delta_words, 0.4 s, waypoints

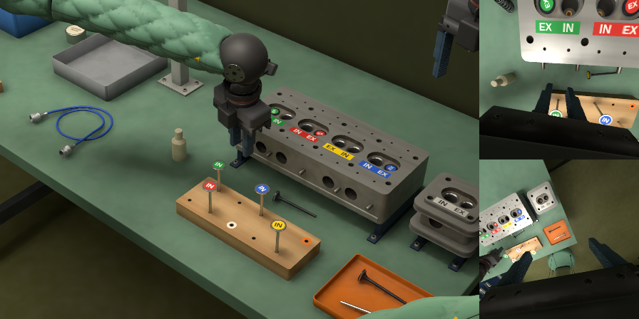R 336 615 928, 0 100 0, 62 0 -78, 110. L 20 930 1195, 1 99 13, 64 9 -76, 27. Camera 1040, 1 63 78, 100 -2 0

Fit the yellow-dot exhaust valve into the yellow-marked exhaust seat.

R left 1 up 1 near 1 tipaway 0 L right 41 down 38 near 24 tipnear 1 ccw 18 tipleft 1
